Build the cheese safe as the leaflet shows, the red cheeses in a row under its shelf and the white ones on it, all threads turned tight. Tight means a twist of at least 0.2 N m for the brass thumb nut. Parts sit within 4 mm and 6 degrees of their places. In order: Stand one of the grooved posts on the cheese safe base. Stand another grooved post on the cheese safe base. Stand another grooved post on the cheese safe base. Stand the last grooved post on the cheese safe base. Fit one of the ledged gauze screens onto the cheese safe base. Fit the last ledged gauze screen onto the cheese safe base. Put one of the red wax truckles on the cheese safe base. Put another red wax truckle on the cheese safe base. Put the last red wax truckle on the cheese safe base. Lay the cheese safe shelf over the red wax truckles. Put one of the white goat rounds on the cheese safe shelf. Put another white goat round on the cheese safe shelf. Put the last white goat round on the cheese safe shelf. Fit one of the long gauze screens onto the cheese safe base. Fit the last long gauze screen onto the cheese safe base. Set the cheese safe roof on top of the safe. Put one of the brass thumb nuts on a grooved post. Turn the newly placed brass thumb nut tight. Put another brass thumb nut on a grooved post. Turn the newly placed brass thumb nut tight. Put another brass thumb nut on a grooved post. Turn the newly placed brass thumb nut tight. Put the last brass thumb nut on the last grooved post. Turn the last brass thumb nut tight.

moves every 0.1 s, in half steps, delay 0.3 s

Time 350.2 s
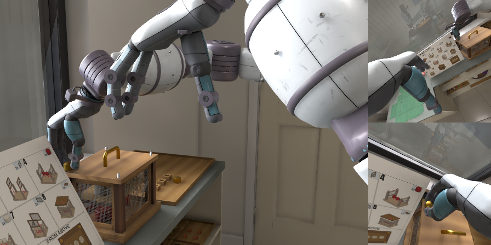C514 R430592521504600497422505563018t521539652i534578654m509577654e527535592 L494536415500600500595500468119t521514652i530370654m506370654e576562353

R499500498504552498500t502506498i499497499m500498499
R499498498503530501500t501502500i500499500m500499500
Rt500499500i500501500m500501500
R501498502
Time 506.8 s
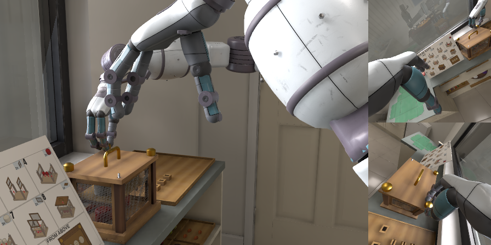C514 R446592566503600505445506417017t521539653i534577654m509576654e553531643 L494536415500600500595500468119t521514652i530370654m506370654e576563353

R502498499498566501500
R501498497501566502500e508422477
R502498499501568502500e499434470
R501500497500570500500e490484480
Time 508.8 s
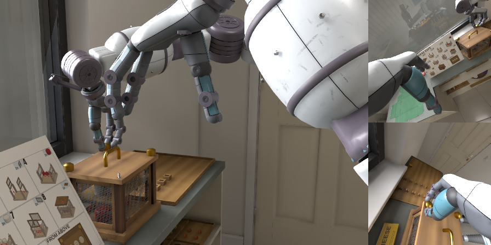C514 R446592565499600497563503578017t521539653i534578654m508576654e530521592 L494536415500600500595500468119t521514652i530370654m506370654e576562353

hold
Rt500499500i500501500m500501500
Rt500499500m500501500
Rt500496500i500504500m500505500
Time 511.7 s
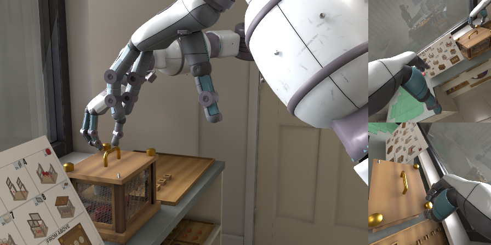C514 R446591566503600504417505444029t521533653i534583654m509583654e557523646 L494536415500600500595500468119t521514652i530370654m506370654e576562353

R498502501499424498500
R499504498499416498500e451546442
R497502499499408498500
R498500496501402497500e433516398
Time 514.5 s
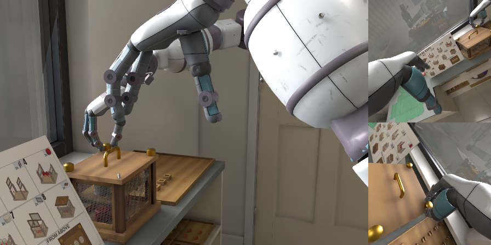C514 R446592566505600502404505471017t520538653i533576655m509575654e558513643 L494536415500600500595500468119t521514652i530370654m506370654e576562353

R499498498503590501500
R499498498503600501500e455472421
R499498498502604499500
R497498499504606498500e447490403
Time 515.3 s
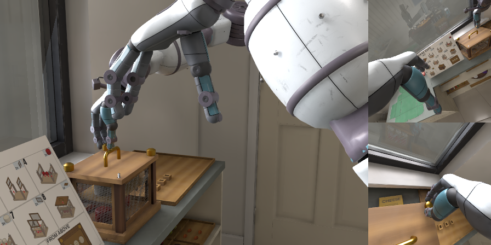C514 R446592566503600496449505586018t520538653i533576655m509575654e544508621 L494536415500600499595500468119t521514652i530370654m506370654e576563353

R497498499501606497500
R499498498501600497500e466544423
R499500498502584499500e475532434
R499498498502562499500t501505499i500497499m500498499e485522452
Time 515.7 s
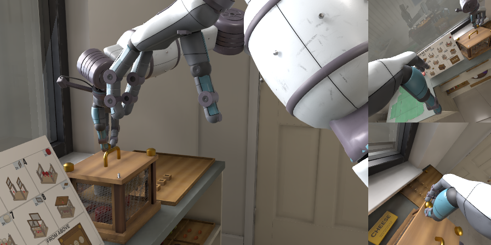C514 R446592565500600496533504594018t520538653i533576655m509575654e533516599 L494536415500600500595500468119t521514652i530370654m506370654e576562353

R500496500502532499500t500501500i500499500m500499500
Rt500499500i500501500m500501500
hold
Rt500499500i500501500m500501500
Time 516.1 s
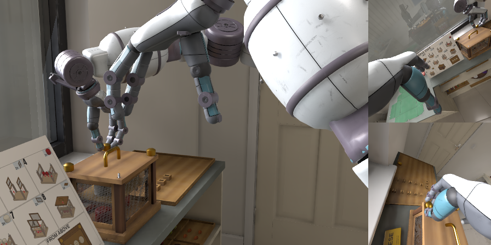C514 R446592565499600497571503571018t520538653i534577655m509576654e529521590 L494536415500600500595500468119t521514652i530370654m506370654e576563353

Rt500499500i500501500m500501500
Rt500495500i500505500m500504500
Rm500505500
Rt500497500
Rt501500500i500502500m500503500
R500498500500486500500
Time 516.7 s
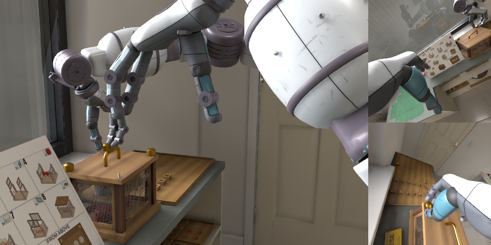C514 R446592565499600498572502570025t520534653i534580655m509579655e529521589 L494536415500600500595500468119t521514652i530370654m506370654e576562353

R500496500500458500500
R500496500500430500500
R502496499500408500500
R503498501500396500500
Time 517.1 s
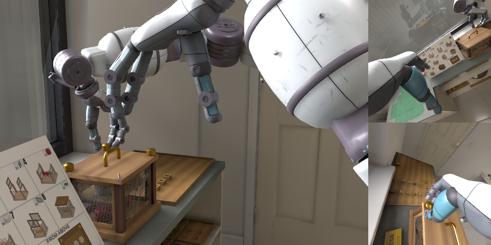C514 R446592565500600498566502575030t521533653i534583655m509583655e530519591 L494536415500600500595500468119t521514652i530370654m506370654e576562353

R501498502498392501500
R501500502498390501500
R501500502498390501500e553474597
R503500501498392501500
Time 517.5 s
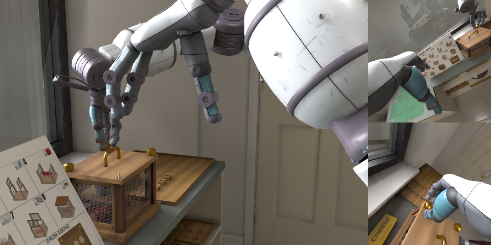C514 R446591565502600498503502600030t521533653i534583655m509583655e537511606 L494536415500600500595500468119t521514652i530370654m506370654e576563353

R501498502496392502500e556500600
R501498502496394502500
R501500502496400502500e550522585
R499502503496408502500
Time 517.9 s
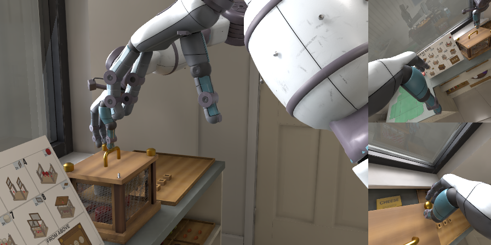C514 R446591566505600500429504571030t521533653i534583655m509583655e547508626 L494536415500600500595500468119t521514652i530370654m506370654e576563353

R499500503496416502500
R499500503496424500500e523542547
R497500503496428500500
R496500502496430502500
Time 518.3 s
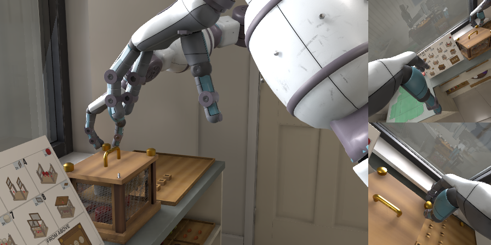C514 R446591566505600502401504514030t521533653i534583655m509583655e554512638 L494536415500600500595500468119t521514652i530370654m506370654e576563353

R498504501497432499500
R496502502497434499500e489588509
R496502502497430499500e482598499
R499504503497426499500
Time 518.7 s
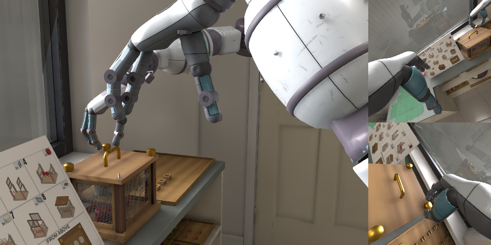C514 R446591566504600503409505459030t521533653i534583655m509583655e557521646 L494536415500600500595500468119t521514652i530370654m506370654e576563353

R500502500499424498500
R499502498499420498500
R499502498499412498500e443526428
R497502499500406496500
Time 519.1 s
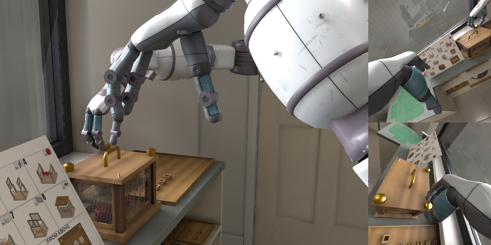C514 R446591566501600504447504415030t521533653i534583655m509583655e552541643 L494536415500600500595500468119t521514652i530370654m506370654e576563353

R497500497501400497500i500498500m500499500
R498504496501406497500t501504501i500495500m500496500e435496384
R500504496501420497500i500494500m500495500
R501504497503448497500t500505500i500494500m500495500
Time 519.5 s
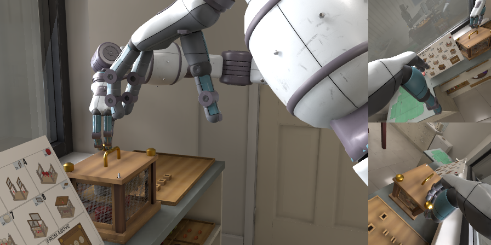C514 R446591566499600503511503401030t521533653i534583655m509583655e540546626 L494536415500600499595500468119t521514652i530370654m506370654e576562353

R502502499503478497500t500506500i500493500m500495500
R501500502504512498500t500501500i500498500m500495500
R501500502502544499500m500494499e525500557
R502500504502572499500t500503499i499497499m500499500
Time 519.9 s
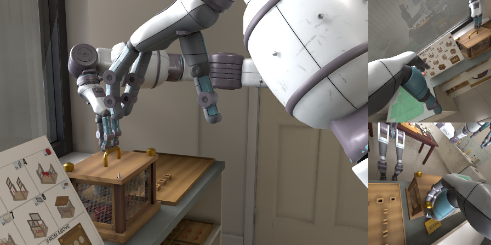C514 R445592565499600501558502418021t521536654i534578655m509578655e533545611 L494536415500600500595500468119t521514652i530370654m506370654e576562353

R502500504500592500500t501507498i499494498m500499499
R502500504498600501500t501511497i499492498m500497498e564498610
R502498504496598502500t502512497i499492498m500495498e563470597
R501498502496592502500
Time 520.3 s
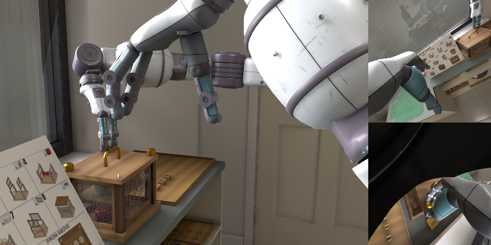C514 R445592566500600504532504405019t521537654i534577655m509575655e537545621 L494536415500600500595500468119t521514652i530370654m506370654e576563353

R503498501496584502500i498492498m499494498e548458560
R502498499497578503500
R502498499499574503500
R502498499499572503500e524440516
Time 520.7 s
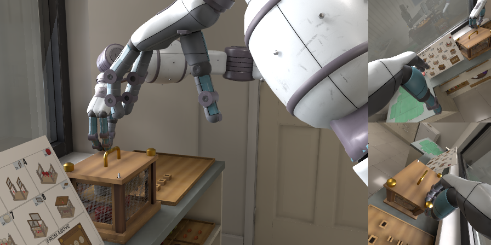C514 R446592566503600505463505407017t520538653i535576655m509576655e550541640 L494536415500600500595500468119t521514652i530370654m506370654e576563353

R500498500498570501500
R500498500498570501500
R502498499500572500500e498470490
R502498499501574502500
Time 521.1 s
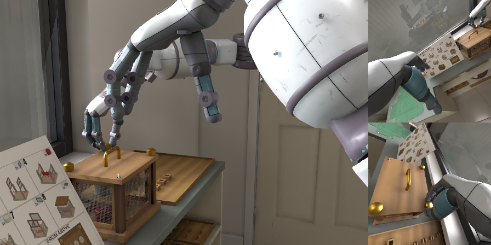C514 R446592566504600503416505446017t520538653i534576655m508575655e557527647 L494536415500600500595500468119t521514652i530370654m506370654e576563353

R499500498501576502500
R499498498502584499500
R499498498502592499500e458466435
R499500498502600499500
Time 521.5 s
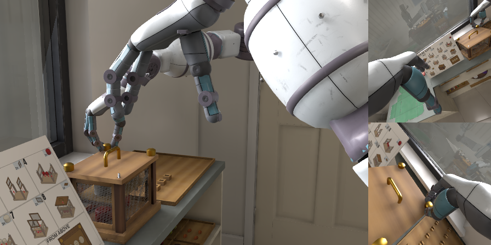C514 R446592566504600500400504497017t521538653i534576656m508575655e555521643 L494536415500600500595500468119t521514652i530370654m506370654e576562353

R499498498502606499500e447480412
R499498498504610498500
R498498496504610498500e443502396
R498498496504610498500
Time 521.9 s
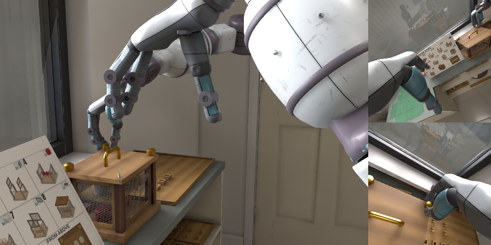C514 R446592566504600497415505553017t520538653i534575655m508575655e549517634 L494536415500600500595500468119t521514652i530370654m506370654e576562353

R499498498504610498500e448526398
R499500498503610497500e459510394
R501500497503610497500e465492389 Le502498499
R501498497502598499500e470502406
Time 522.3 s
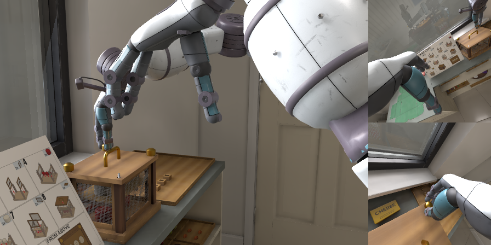C514 R446592566502600496480504598017t520538653i534575655m508575655e538518614 L494536415500600500595500468119t521514652i530370654m506370654e576563353

R498496496502582499500t504510498m500496498e480516430
R499496498501552497500t502504499i499497499m500498499
R499496498499522498500t500499500i499500500m500499500
Ri500501500m500499500
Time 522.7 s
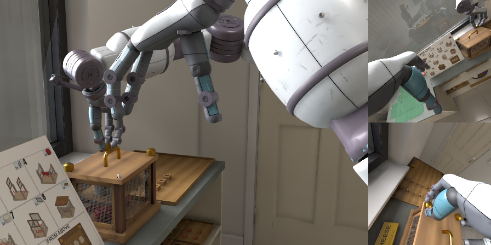C514 R446592565499600497554503584017t519538653i534575655m508575655e531519594 L494536415500600500595500468119t521514652i530370654m506370654e576562353

R502496499t500499500m500500499
Rt500499500i500501500m500500499
Rt500498500i500501500m500502500
Rt501494500i499506499m500506500
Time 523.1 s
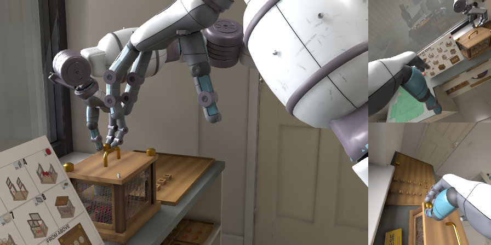C514 R446592565500600497572502570020t519537653i534577656m509577655e529522589 L494536415500600500595500468119t521514652i530370654m506370654e576562353

Rt501495500i499508499m500508500
Rt502498500i499507499m500505500
Ri500502500
R500500500502496499500
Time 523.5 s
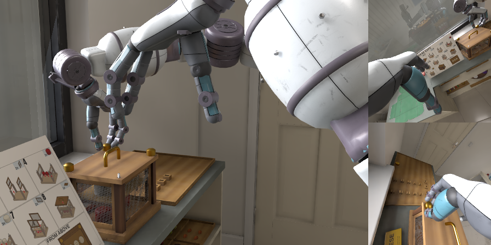C514 R446592565500600497572502570027t520533653i534580655m509580655e529521589 L494536415500600500595500468119t521514652i530370654m506370654e576562353

R500498500500480500500
R501498497500460500500i500499500
R503496501501438502500
R502498499501422502500
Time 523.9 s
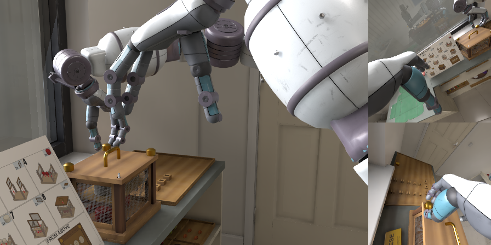C514 R446592565500600498570502572031t521532653i533584655m509584655e529521590 L494536415500600500595500468119t521514652i530370654m506370654e576562353

R501498502500414500500e530454559
R501498502498412501500
R501498502498414501500
R501500502498414501500
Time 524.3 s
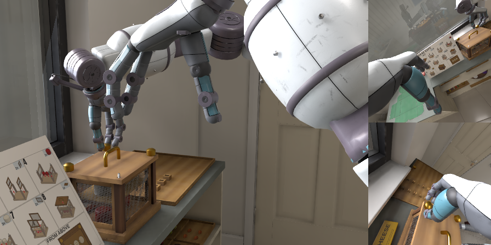C514 R446591565501600497528502596031t521532653i533584655m509584655e534513600 L494536415500600500595500468119t521514652i530370654m506370654e576562353

R501500502498414501500
R501500502498412501500
R501500502498412501500e544498581
R501500502498414501500
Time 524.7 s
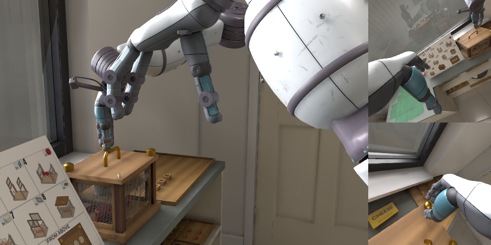C514 R446591566503600498464503593031t521532653i533584655m509584655e541508615 L494536415500600500595500468119t521514652i530370654m506370654e576562353

R499500503496414502500e544512577
R499502503496414502500
R497500503496414502500e538530567
R499502503496416500500
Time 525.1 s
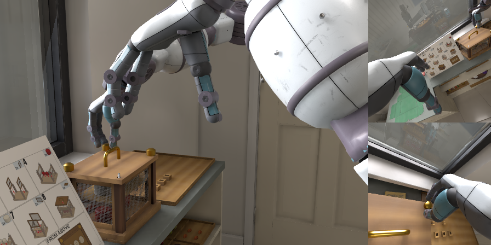C514 R446591566505600500419504559031t521532653i533584655m509584655e548508627 L494536415500600500595500468119t521514652i530370654m506370654e576562353

R497500503496422500500
R497502503496428502500e514546535
R496500502496432502500
R496500502497434499500
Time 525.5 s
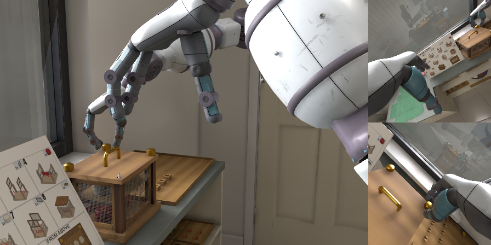C514 R446591566505600502400505499031t521532653i533584655m509584655e556513641 L494536415500600500595500468119t521514652i530370654m506370654e576562353

R496502502497434499500e486586508
R496502500497430499500e478618498
R498504501499424498500e471626482
R499508503498430496500
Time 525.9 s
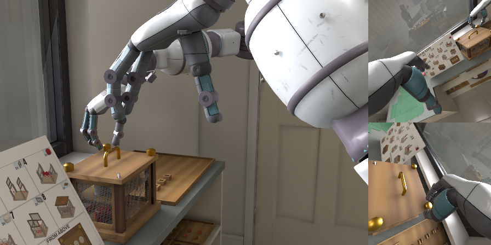C514 R446591566503600504414505449031t521532653i533584655m509584655e557524646 L494536415500600500595500468119t521514652i530370654m506370654e576562353

R498510501498442496500t500501500i500499500m501499500
R499508498499462498500t500504500i500495500m501496500
R501506497499484498500t500505500i500494500m500494500
Rt500505500i500494500m500494500
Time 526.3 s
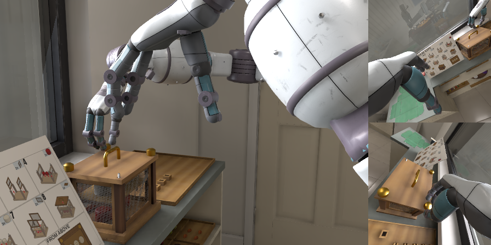C514 R446592566501600504457504410031t521532653i533584655m509584655e550547641 L494536415500600500595500468119t521514652i530370654m506370654e576562353

R501500502t500502500i500494500m500494500
Rt500499500i500494500m500494500
Rt500502499i500498499m500499499
Rt501510498i499496498m499497498
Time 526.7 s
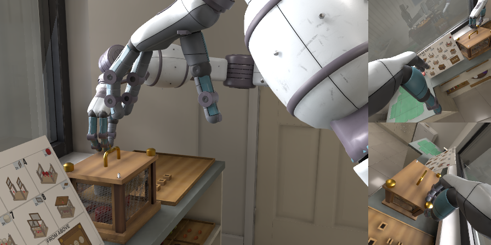C514 R446593566501600503468503405021t521537654i533578655m509578655e549548640 L494536415500600500595500468119t521514652i530370654m506370654e576562353

Rt502518495i499493497m499494496
Rt502521494i499491497m499492496
Rt502519494i499490497
R500500500500508500500m500492497
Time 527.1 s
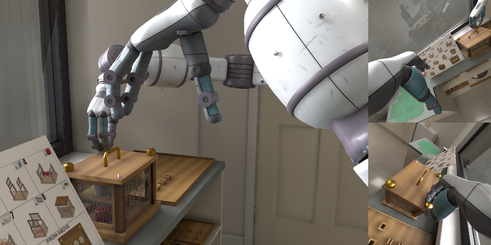C514 R446593566502600503468504405019t521537653i534576655m509576655e549548640 L494536415500600500595500468119t521514652i530370654m506370654e576562353

R500500500500520500500i498490497
R500500500500534500500
R500500500500548500500e522476528
R500500500500556500500
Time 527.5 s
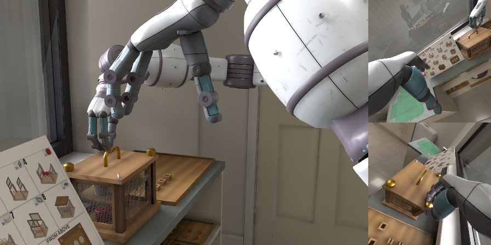C514 R446593566502600503464504407016t521539653i535576655m509575654e550548641 L494536415500600500595500468119t521514652i530370654m506370654e576562353

R500500500501558502500
R500498500501556502500t508518495
R500498500500556500500e513462512
R498500501500558500500
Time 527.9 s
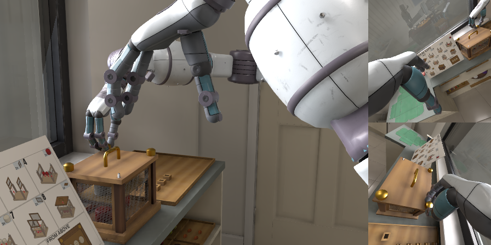C514 R446593566504600503433504426015t517540652i534574654m509576654e555543647 L494536415500600500595500468119t521514652i530370654m506370654e576562353

R500500500500558500500
R500498500500552500500t511518495i497491497
R500498500503542501500e497474493
R500500500503528501500t512518495m499491496
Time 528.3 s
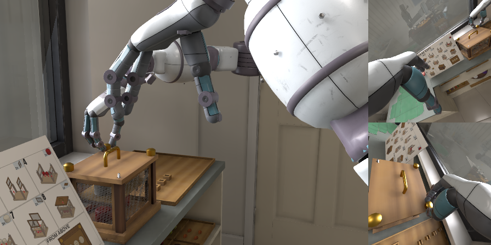C514 R446593566504600502411505454015t516540652i535574654m509575654e557537648 L494536415500600500595500468119t521514652i530370654m506370654e576562353

hold
hold
Rt512517495
Rt506508499i499496499m500496499
